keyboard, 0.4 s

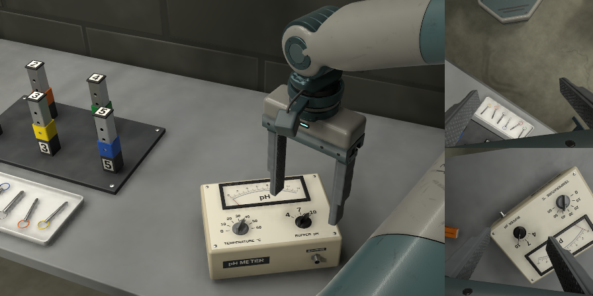R 104 603 618, 0 100 0, -78 0 63, 89. L -403 358 453, 0 100 0, -92 0 -38, 128. Camera 726, -2 63 78, 100 3 0

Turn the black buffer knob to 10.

R> a9 r65 s37 z39
